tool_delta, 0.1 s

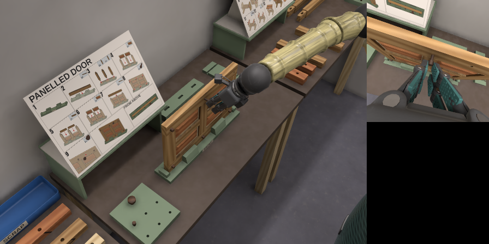R 111 935 903, -44 83 34, 61 0 79, 12. Camera 1187, 0 75 66, 100 0 0

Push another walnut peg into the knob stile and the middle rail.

R504500503500500500488
